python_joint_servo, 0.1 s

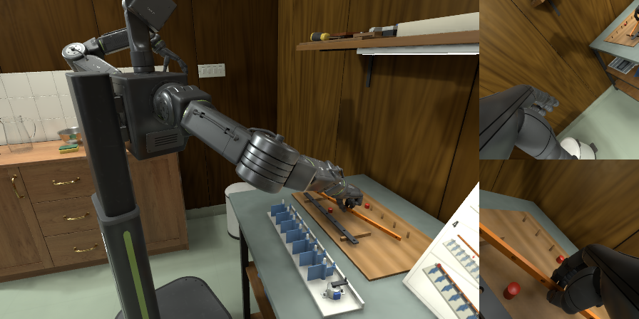R joints 0 80 -29 103 28 -26 60, 483 -440 839, 21 3 -98, 97 -11 20, 3, tips 13 32 104, 20 47 105, 6 48 104, -8 35 51, -18 34 46. L joints 56 129 -25 125 137 -69 -12, 292 359 1231, 0 0 -100, -90 43 0, 81, tips 13 10 103, 18 -89 104, 3 -90 105, -11 -90 102, -24 -88 86. Torso joints 730. Camera -208 -868 1310, 52 77 -36, 82 -58 -4
right.servo_j([0.004, 1.389, -0.501, 1.802, 0.496, -0.446, 1.045])
right.gripper.move(0.003)
right.move_thumb(0.013, 0.032, 0.104)
right.move_index(0.020, 0.047, 0.105)
right.move_middle(0.006, 0.048, 0.104)
right.move_ring(-0.008, 0.035, 0.051)
right.move_little(-0.018, 0.034, 0.046)
left.servo_j([0.971, 2.243, -0.435, 2.181, 2.387, -1.200, -0.204])
left.gripper.move(0.081)
left.move_thumb(0.013, 0.010, 0.103)
left.move_index(0.018, -0.089, 0.104)
left.move_middle(0.003, -0.090, 0.105)
left.move_ring(-0.011, -0.090, 0.102)
left.move_little(-0.024, -0.088, 0.086)
torso.move(0.730)

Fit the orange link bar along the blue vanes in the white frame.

right.servo_j([0.098, 1.376, -0.552, 1.803, 0.629, -0.555, 0.929])
right.gripper.move(0.001)
right.move_thumb(0.013, 0.033, 0.103)
right.move_index(0.019, 0.047, 0.105)
right.move_little(-0.018, 0.034, 0.047)
